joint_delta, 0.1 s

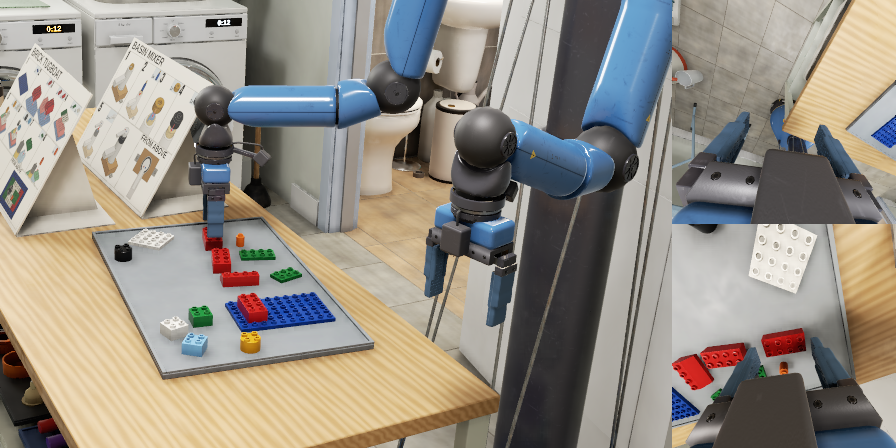R joints 40 4 84 0 -87 -8, 366 -458 54, 0 0 -100, -54 -84 0, 74. L joints 2 11 101 0 -113 -2, 496 229 207, 0 0 -100, 0 -100 0, 94. Torso joints 845. Base. Camera 1514 973 808, -67 -65 -38, -71 70 7

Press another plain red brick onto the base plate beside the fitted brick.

R499500500500500500500 B500500500
